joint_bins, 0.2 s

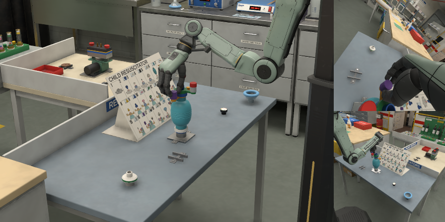R joints -15 8 108 34 -98 -58, 477 235 232, 1 0 -100, 11 99 0, 28, tips 20 33 148, 30 81 150, 8 80 149, -14 48 79. Torso joints 771. Base. Camera -982 1617 994, 68 -62 -39, -68 -73 -2

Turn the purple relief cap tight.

128 129 127 130 126 126 40 129 138 126 127 124 127 128 124 127 128 129 125 128 128 128 128
